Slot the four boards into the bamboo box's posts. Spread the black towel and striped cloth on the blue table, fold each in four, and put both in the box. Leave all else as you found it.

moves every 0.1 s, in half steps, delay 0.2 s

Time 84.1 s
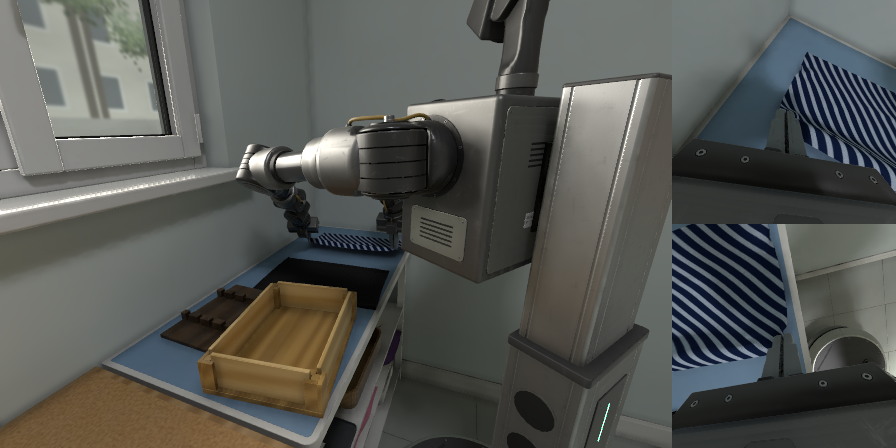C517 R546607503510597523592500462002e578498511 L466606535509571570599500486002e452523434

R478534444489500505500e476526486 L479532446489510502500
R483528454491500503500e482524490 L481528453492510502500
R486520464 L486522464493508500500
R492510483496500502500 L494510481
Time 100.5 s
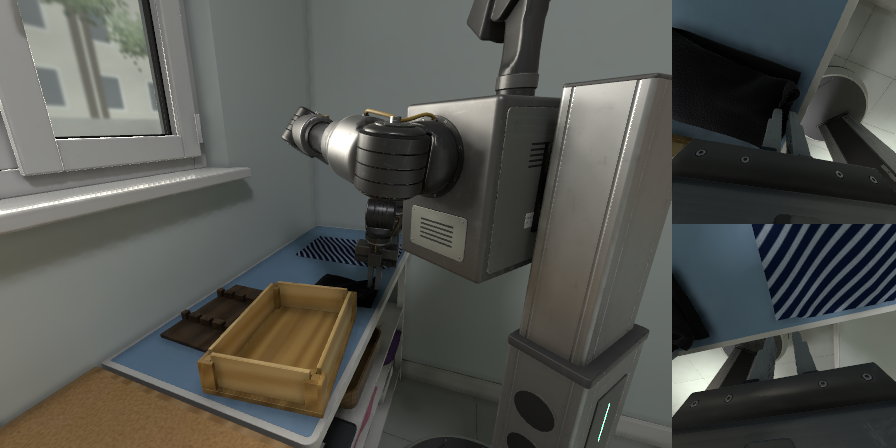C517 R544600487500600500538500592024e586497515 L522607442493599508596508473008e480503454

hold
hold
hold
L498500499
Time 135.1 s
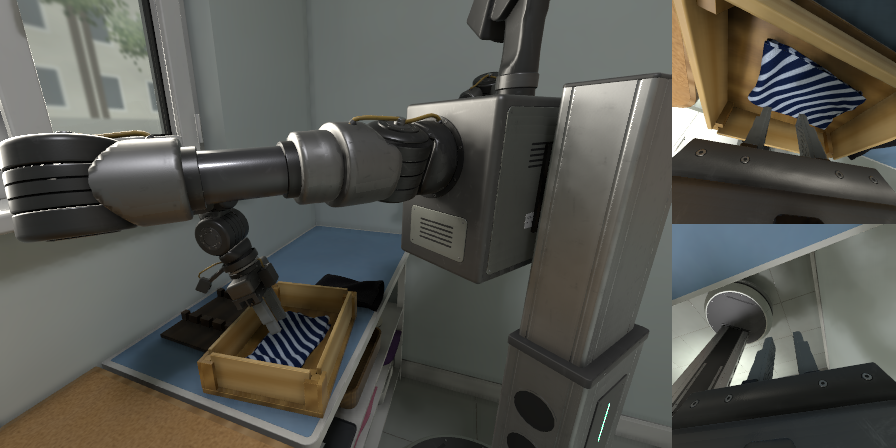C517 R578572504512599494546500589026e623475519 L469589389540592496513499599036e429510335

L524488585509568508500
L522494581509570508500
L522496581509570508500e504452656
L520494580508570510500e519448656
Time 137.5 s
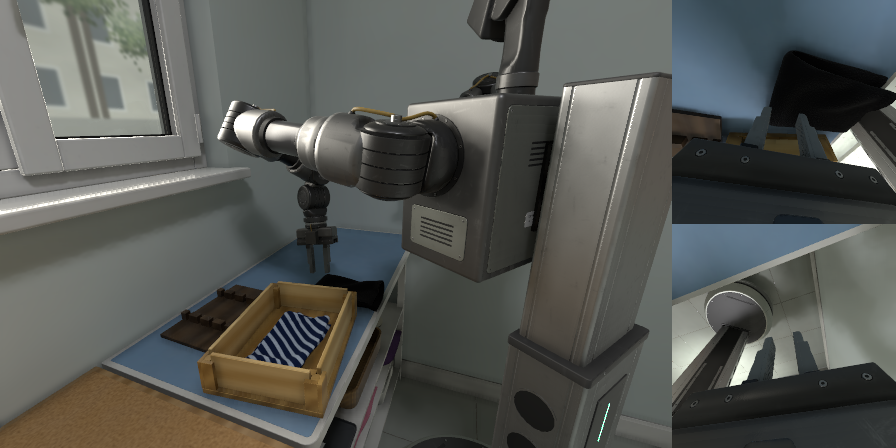C517 R578572505512599494546500589026e623475520 L483604453506597476594486468048e447503430

L499542502
L502522504
hold
L502502501
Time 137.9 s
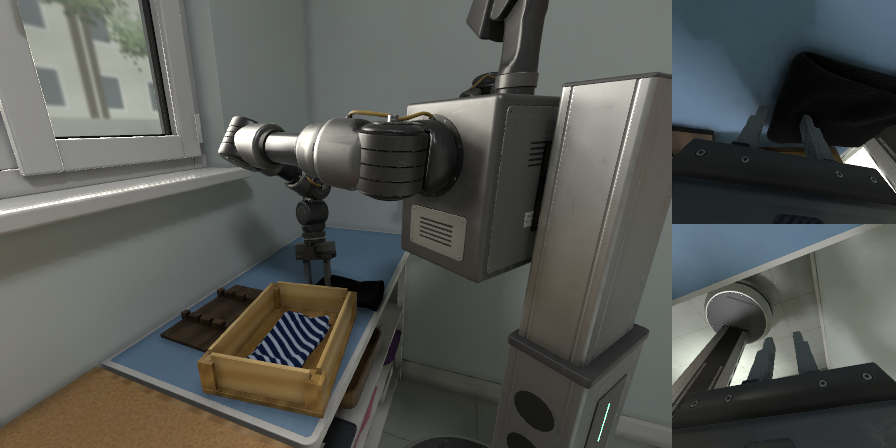C517 R578572505512599494546500589026e623474520 L483612452506597475594486468048e447509431

hold
hold
L502502501502500501460
L502502501502500501460
L502502501500498500460
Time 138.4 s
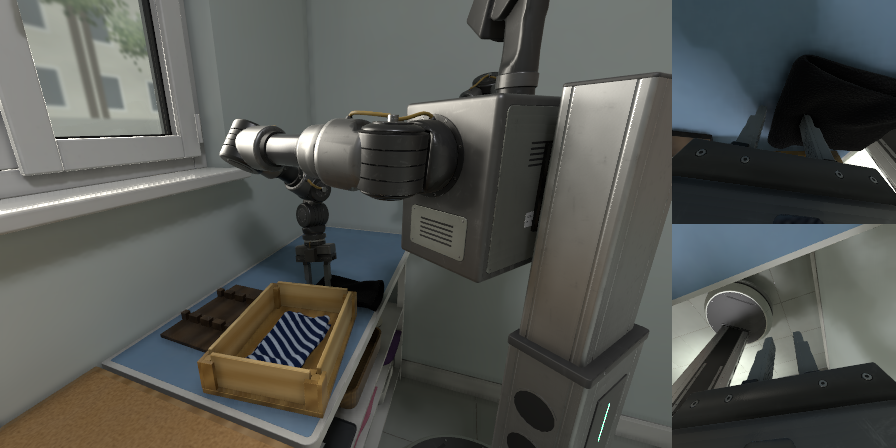C517 R578572504512599494546500589026e623475520 L483613452506597476594486468048e447509431

L499502502500498500460
L497502501499500502490
L497504501501500503492
L498506499500500500491
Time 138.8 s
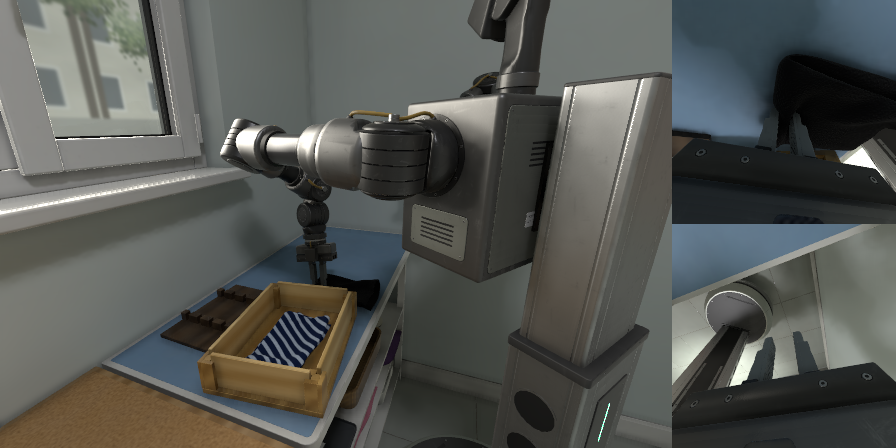C517 R578572504512599494546500589026e623475520 L483612452506597476594486468019e447509431

L501504498500500500492
L498504499500500500493
L498504499501500503493
L498504499502500501493
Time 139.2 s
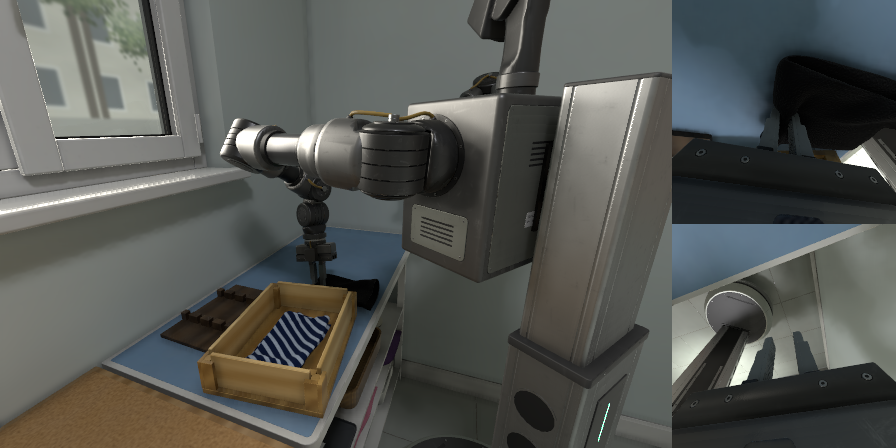C517 R578572504512599494546500589026e623475520 L483612452506597476594486468013e448509431

L498504499500500500494
L498506499500500500494
L498506499499500502494
hold
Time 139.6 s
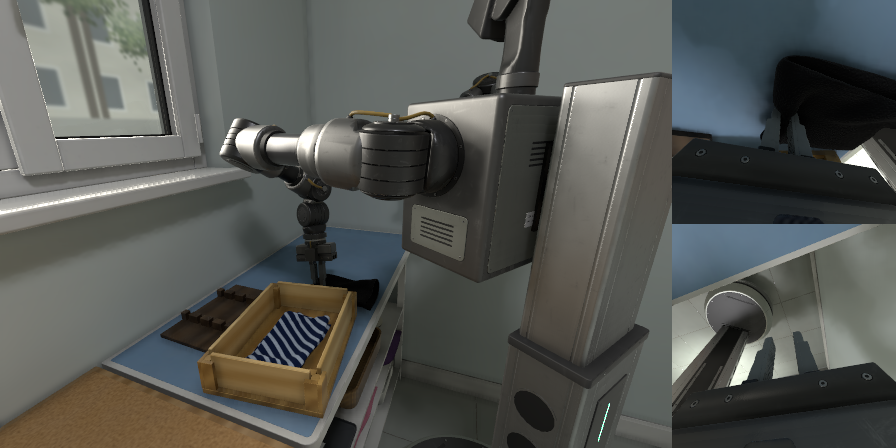C517 R578572504512599494546500589026e623475520 L483612452507597476594486468012e447509431

hold
hold
hold
L499492497501496503500
L503468495499492504500
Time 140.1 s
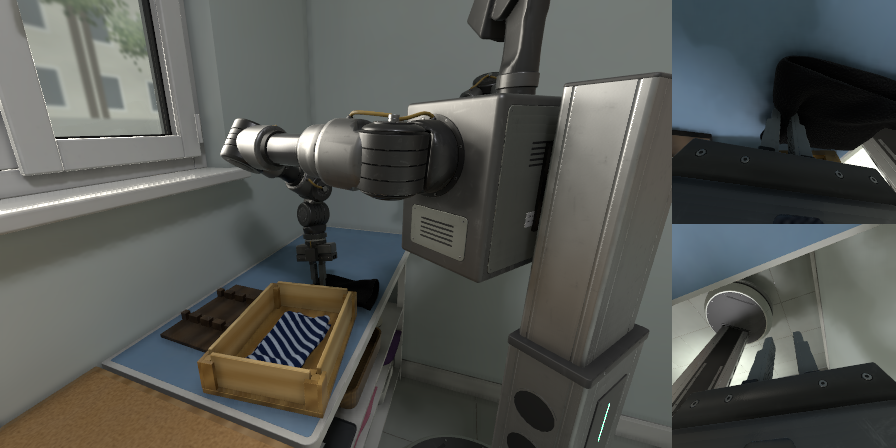C517 R578572504512599494546500589026e623475520 L483612452506597476594486468012e448509431

L511434491497484508500e502450497
L518402488496478509500e506424495
L523380487496472512500
L523374484495468514500
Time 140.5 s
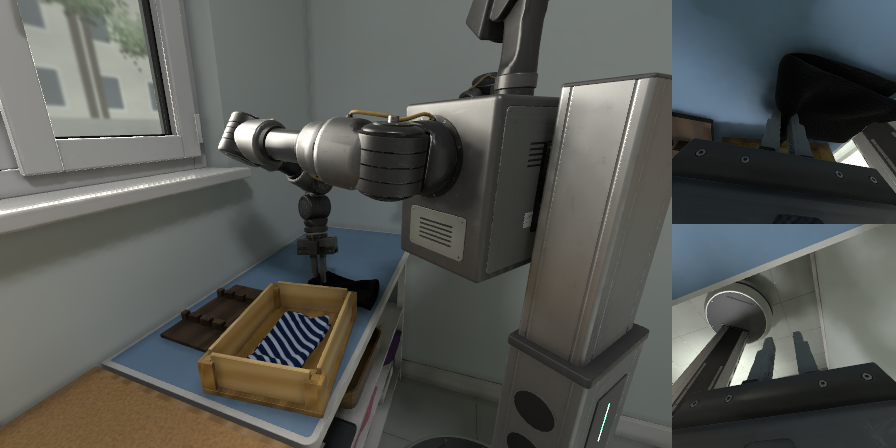C517 R577572505512599494546500589026e623475519 L485602451504597475597490477011e448501430

L516380484495462511500e514400480
L504394483496458509500e509406470
L495410482497456508500e497424459
L490424483498456506500
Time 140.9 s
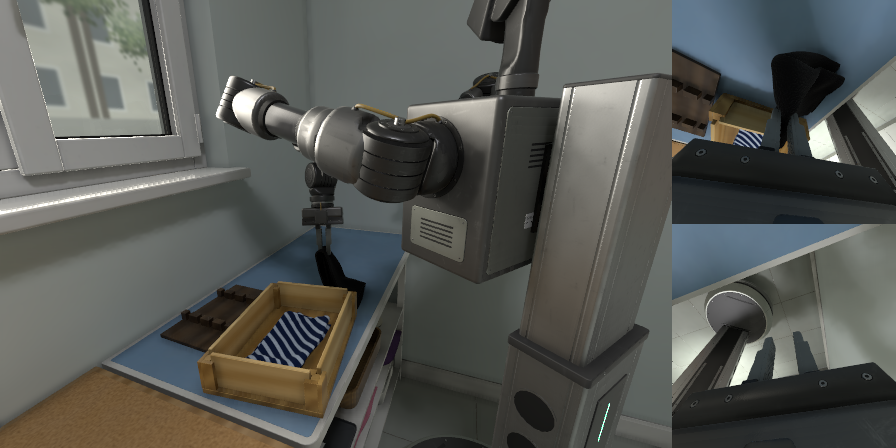C517 R578572505512599494546500589026e623475519 L488579448503597474600497500011e450483426

L484434484498456503500
L480444486499456502500
L477450487502456501500e484460445
L477454487502454501500e486458442
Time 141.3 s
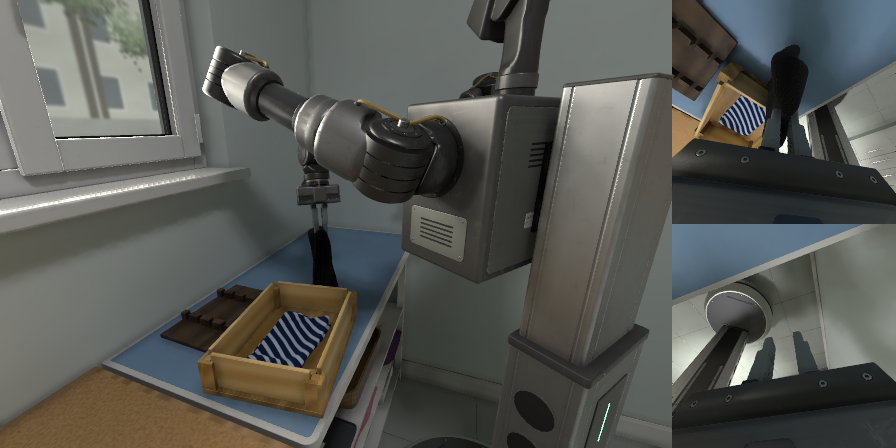C517 R578572505512599494546500589026e623475519 L485565445508597475595500532011e446475417

L476456486502456501500
L476460486502456501500
L473462486502456501500
L474464485502454501500
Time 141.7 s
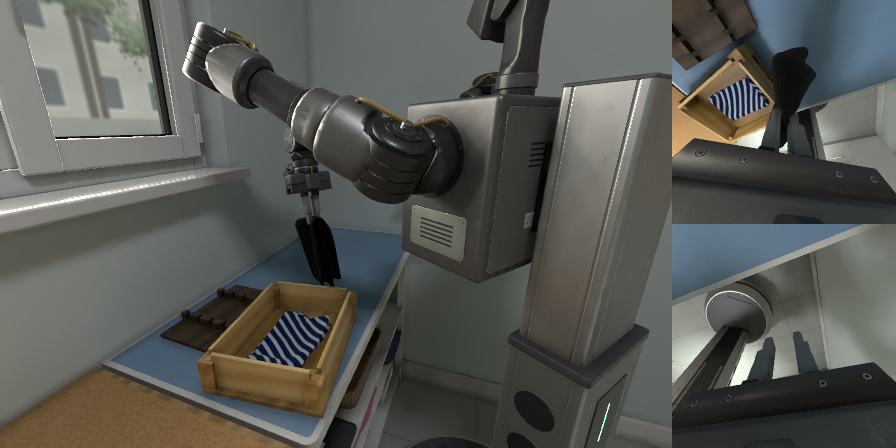C517 R578572505512599494546500589026e623475519 L481558443513597479584500555011e443469405

L476468479500454500500
L478472475500456500500
L480476469500456500500
L482480466500456500500e480502433
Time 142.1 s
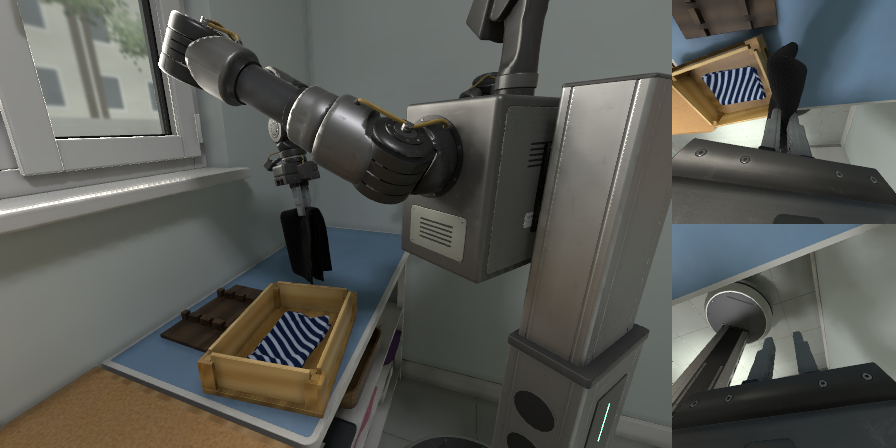C517 R578572505512599494546500589026e623475519 L476551439518597485564500577011e438469394

L484484460498454499500
L487490452499456497500
L489498446498456496500
L490504440498456496500
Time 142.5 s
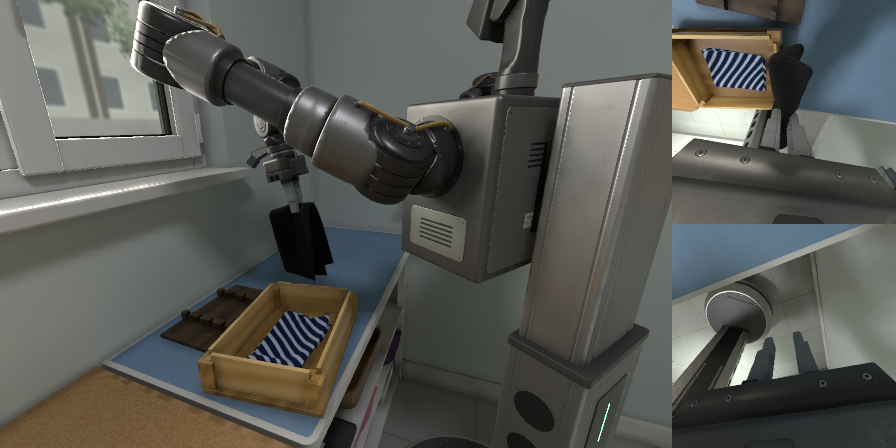C517 R578572505512599494546500589026e623475519 L473548432523597491539500592011e434470380

L493506444498460496500
L496506453499468497500
L497504469499480497500
hold
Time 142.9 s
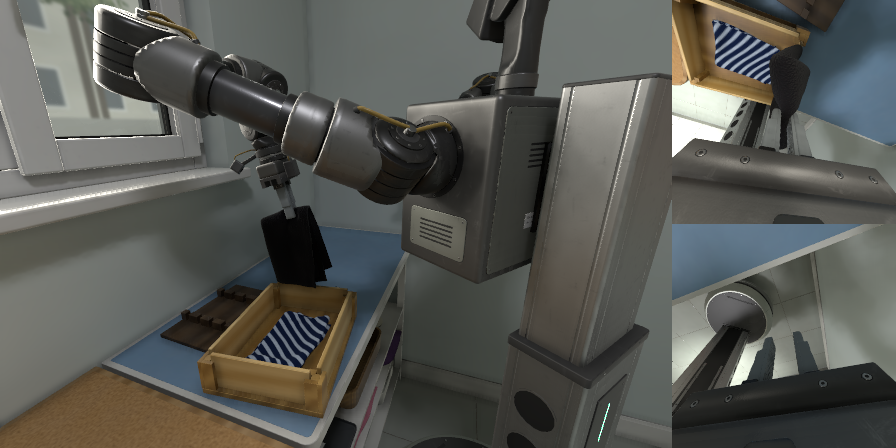C517 R577572504512599494546500589026e623475519 L472549421527596497514499599011e430477365

hold
hold
hold
L501498498500498500500
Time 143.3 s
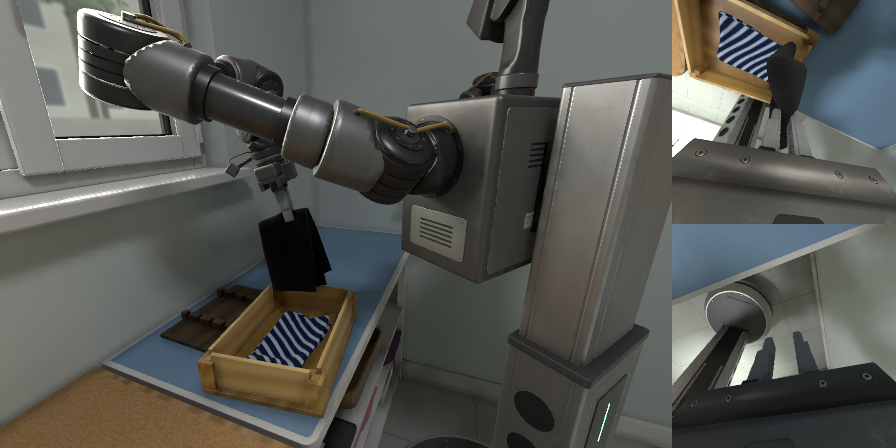C517 R578572505512599494546500589026e623475519 L471550419528596497510500599011e430478363

hold
hold
hold
hold
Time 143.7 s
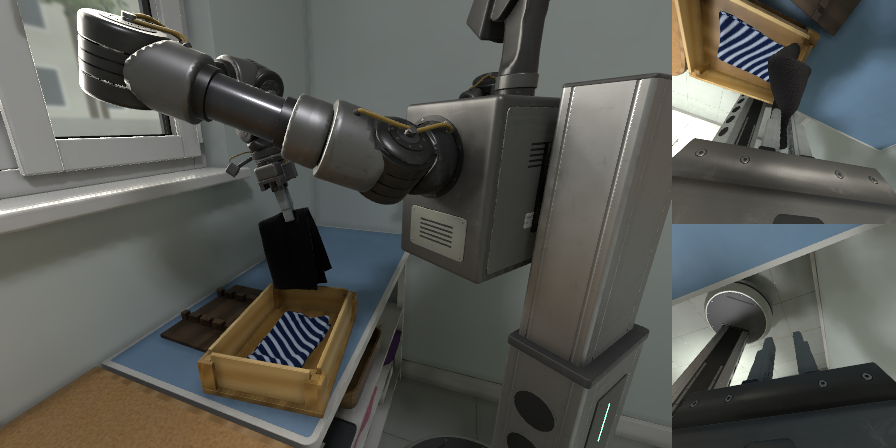C517 R578572504512599494546500589026e623475519 L472549419528596497510500600011e430478363

hold
L500500500
hold
L500502500
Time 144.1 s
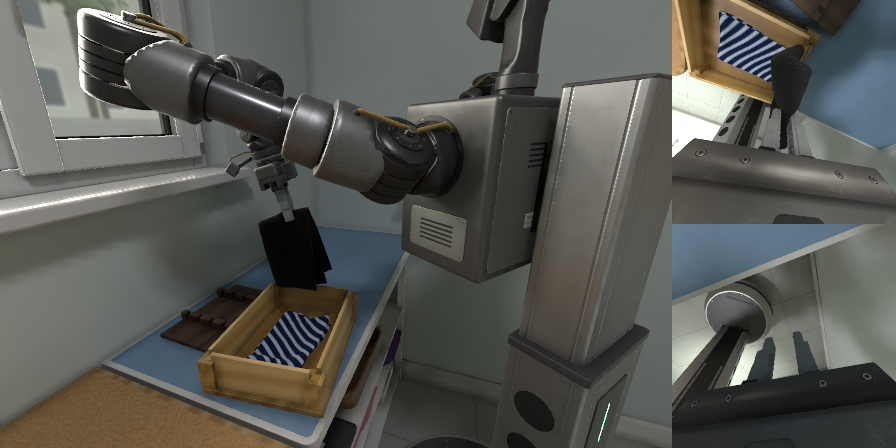C517 R578572505512599494546500589026e623475519 L471549419528596497510500600011e430478363

L500522500499498497500
L499548497499498494500e492522502
L498580492498498492500
L497600483500500490500
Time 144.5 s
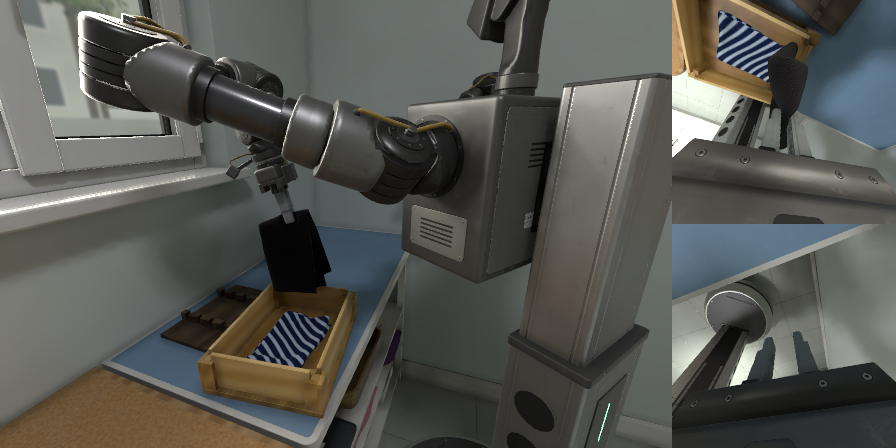C517 R578572505512599494546500589026e623475519 L472553419529596497510500600011e429480363

L494602462500500490500
L492588441500498490500
L493576425500498493500
L492572419500498493500
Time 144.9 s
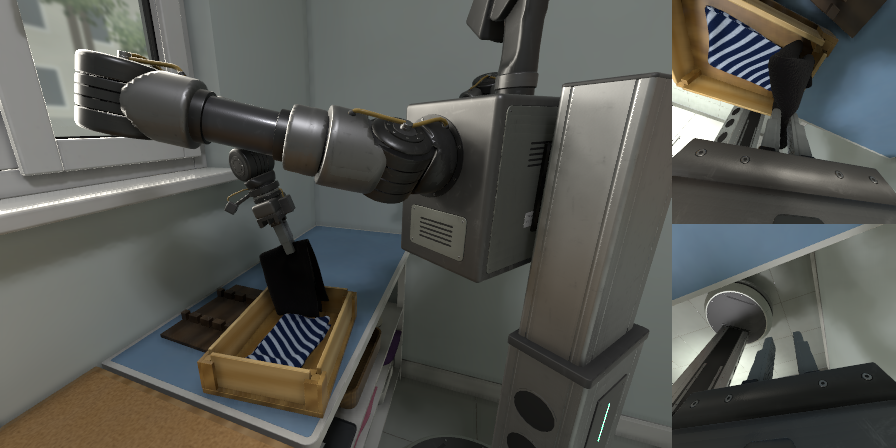C517 R577572505512599494546500589026e623475520 L470573411536593496510500600011e426492359

L492572419
L491570421499500494500
L493570422
L493568425499500497500
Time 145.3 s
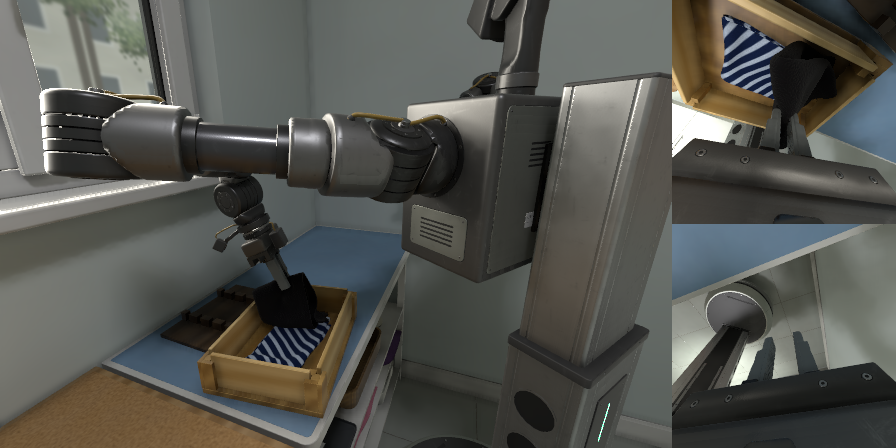C517 R578572505512599494546500589026e623475520 L469587396540592496510500600011e426504343

L493562429
L494554435
L494544445501498503500
L496536453499498504500
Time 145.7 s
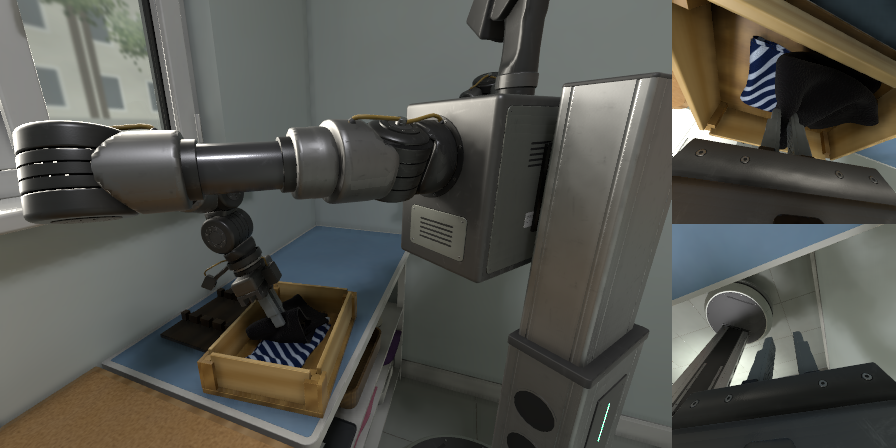C517 R578572504512599494546500589026e623475520 L468598384541591496510500600011e430513331

L498522472
hold
hold
hold
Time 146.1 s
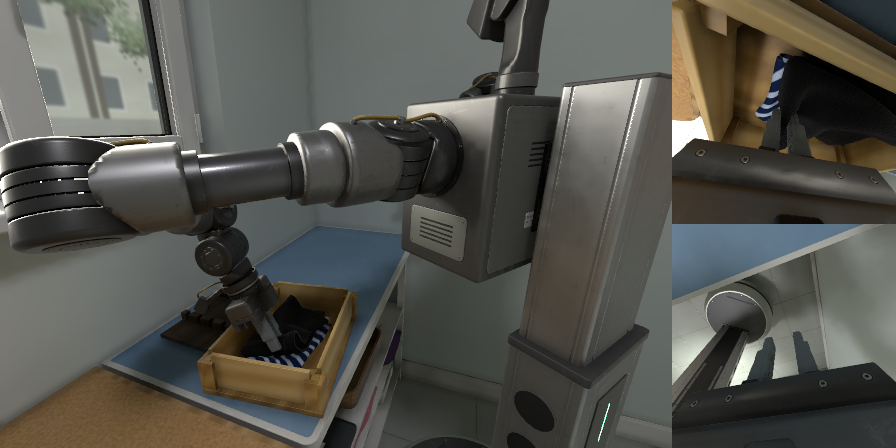C517 R578572504512599494546500589026e623475520 L467603378539592496509500600011e433515325

L500500500500500500540
L501500498500500500540
L501500498500500500540
L500498500500500500530
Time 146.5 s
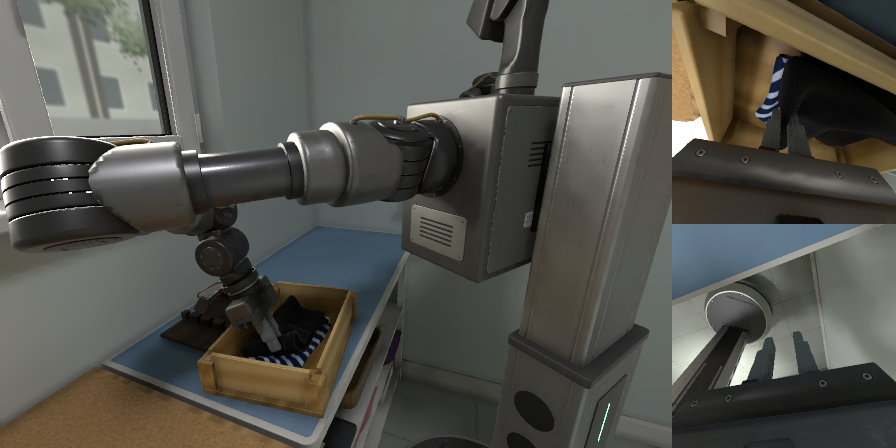C517 R578572505512599494546500589026e623475520 L467603378539592496510500600026e433515325

hold
hold
hold
hold
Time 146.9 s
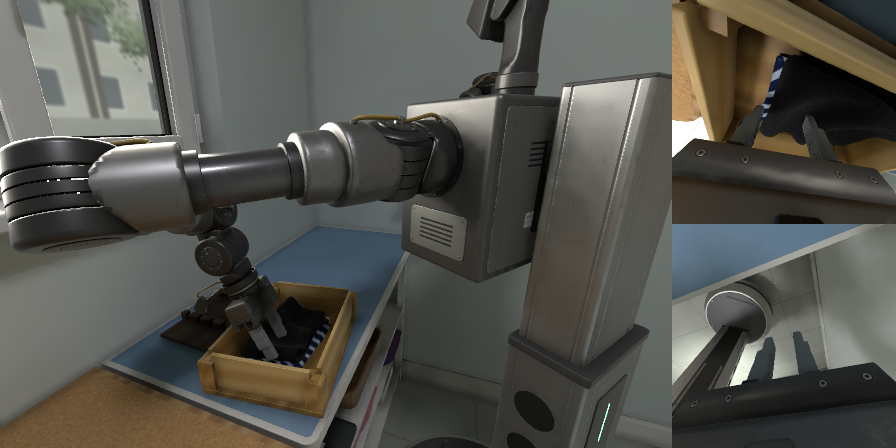C517 R578572504512599494546500589026e623475519 L467603378539592496510500600056e433515325

L501492498
L499474497500502493500
L502452511498506492500
L504434539499512494500
L510428570501518503500
L512434591502522508500
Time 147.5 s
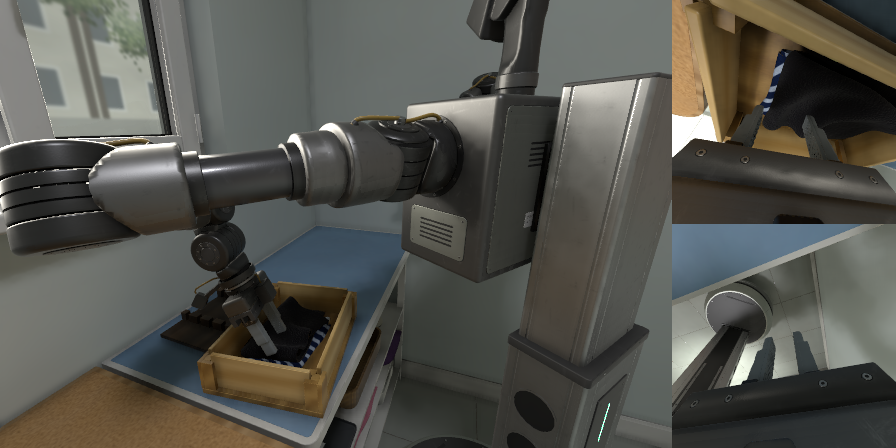C517 R578572504512599494546500589026e623475519 L467595380542591495513500599056e432514327

L517444602504526512500
L519460606505530513500
L524468609508532513500
L525474612508532513500
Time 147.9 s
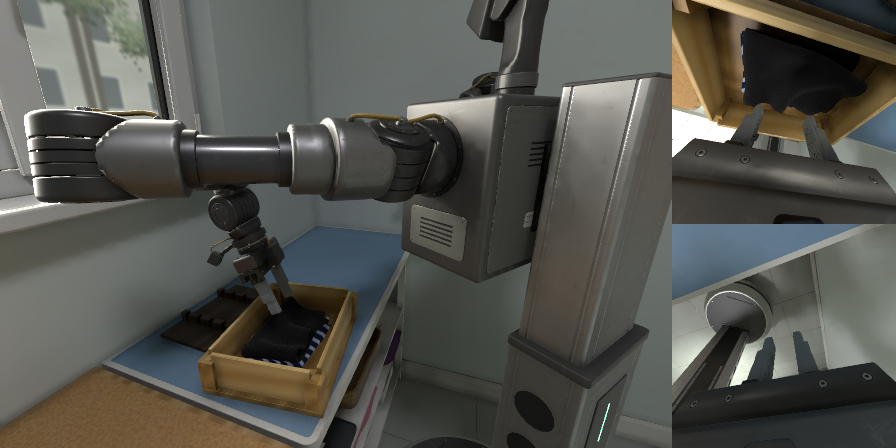C517 R578572505512599494546500589026e623475520 L470585396536593491527499596056e425503350

L523476611508530513500
L524476614509532516500e519446645
L523476611509532516500
L523476611509532516500
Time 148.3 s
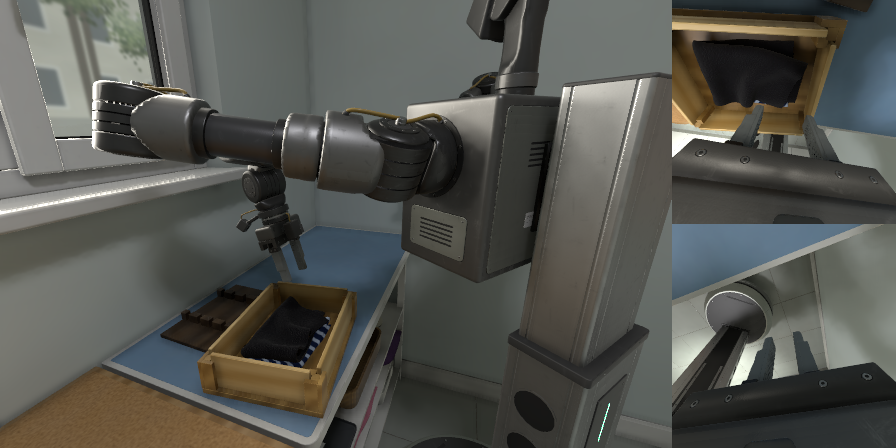C517 R577572505512599494546500589026e623475519 L475579420523597489549498587056e426493379

L521478600508528513500
L517482582508522510500
L510488553504516508500
L505494525
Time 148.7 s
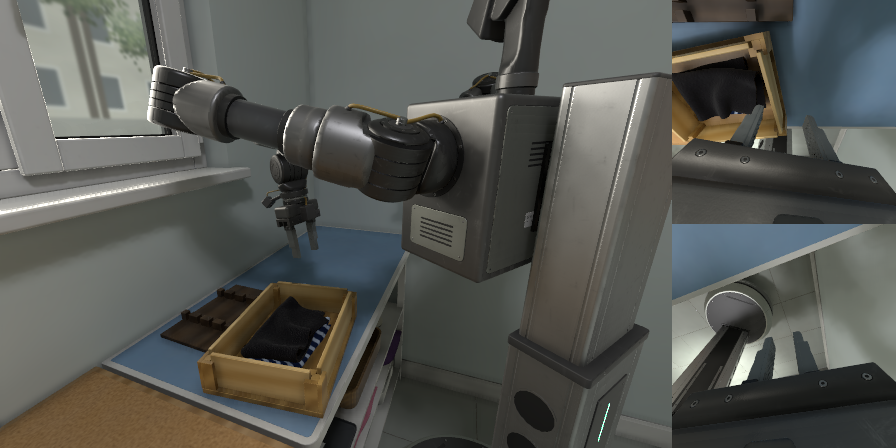C517 R578572505512599494546500589026e623475519 L479575439512599490565500576056e433486401

L501498506502502501500
hold
hold
hold
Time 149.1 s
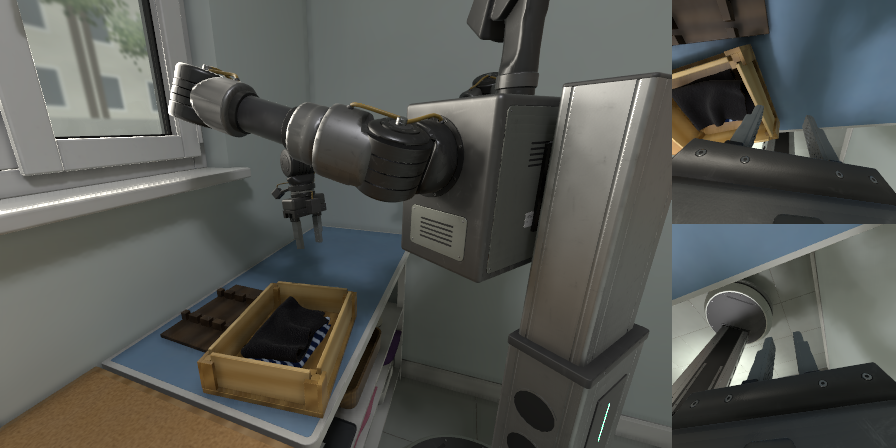C517 R578572505512599494546500589026e623475520 L479574442510599490567500574056e435485405

hold
hold
hold
hold
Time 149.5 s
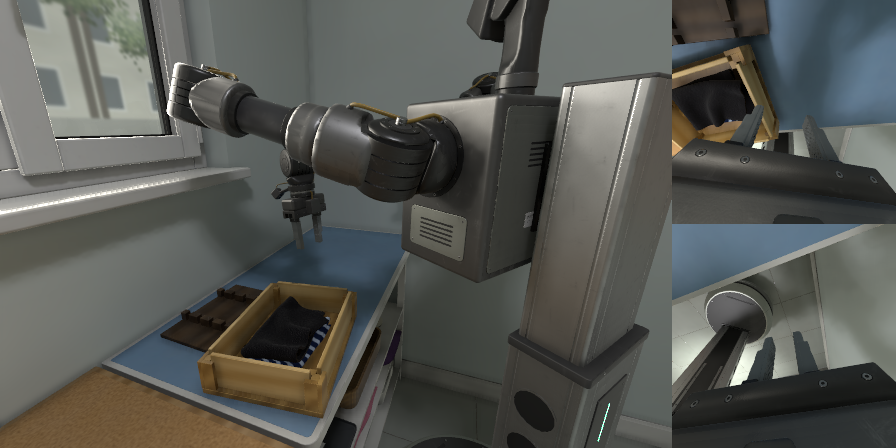C517 R578572505512599494546500589026e623475519 L479574442510599491567500574056e435485404

hold
hold
hold
hold
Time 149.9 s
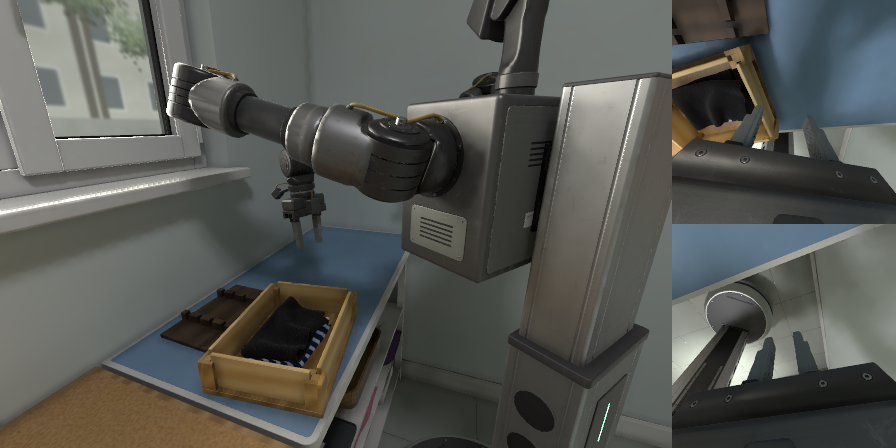C517 R578572505512599494546500589026e623475520 L479574442510599491567500574056e435485404

hold
hold
hold
hold
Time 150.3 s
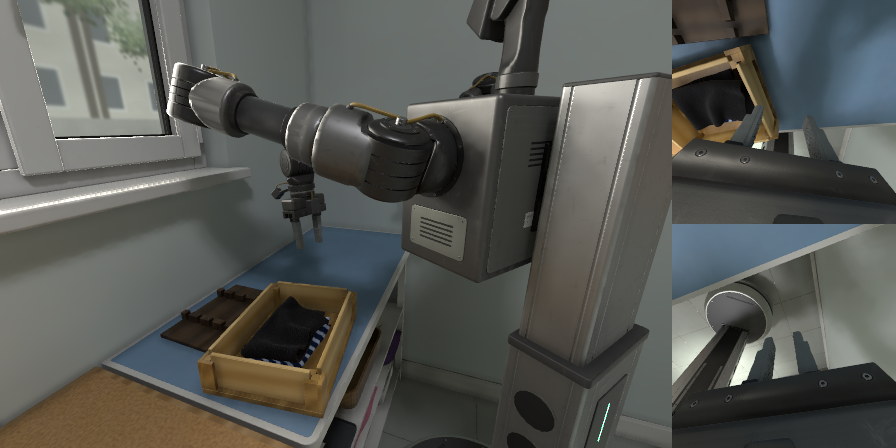C517 R578572505512599494546500589026e623475520 L479574442510599491567500574056e435485404

done
